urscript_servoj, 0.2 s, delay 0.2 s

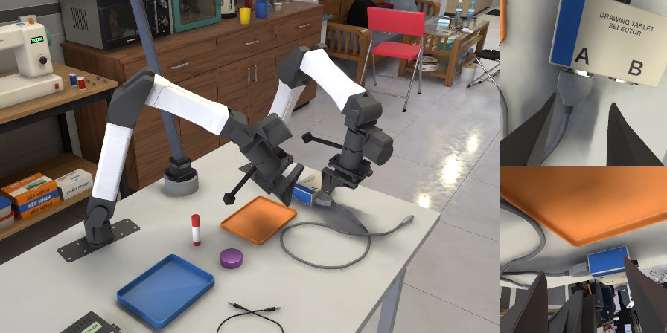R joints 54 18 100 25 75 -23, 307 87 72, 12 62 -78, -99 15 -3, 75. L joints 8 24 89 76 89 14, 354 246 72, -15 1 -99, -11 99 3, 52. Camera 1012 -693 738, -63 61 -48, 69 72 1
servoj([0.9416, 0.3217, 1.7446, 0.4426, 1.3034, -0.3992]) # right
rq_move(0) # right
servoj([0.1410, 0.4189, 1.5448, 1.3252, 1.5610, 0.2494]) # left
rq_move(78) # left

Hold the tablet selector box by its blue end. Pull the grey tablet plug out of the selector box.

servoj([1.0003, 0.4328, 1.6861, 0.2858, 1.2653, -0.3993]) # right
